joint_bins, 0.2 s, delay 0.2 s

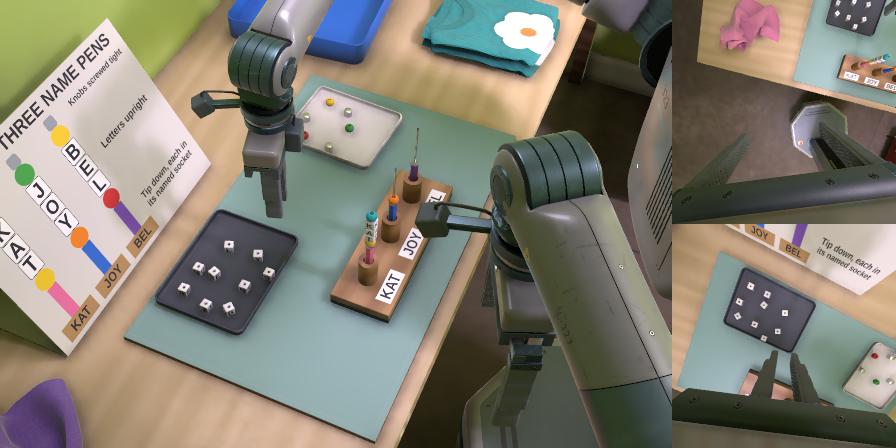R joints 105 21 -108 92 -76 78 -108, 630 -73 130, -1 0 -100, -10 -100 0, 23. L joints 132 62 -94 133 127 -101 73, 364 300 332, 0 0 -100, 0 -100 0, 128. Torso joints 624. Base. Camera 513 771 1098, 2 -64 -77, -100 -3 0

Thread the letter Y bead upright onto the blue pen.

125 126 124 126 127 123 128 46 128 128 128 128 128 128 128 255 129 128 128 128
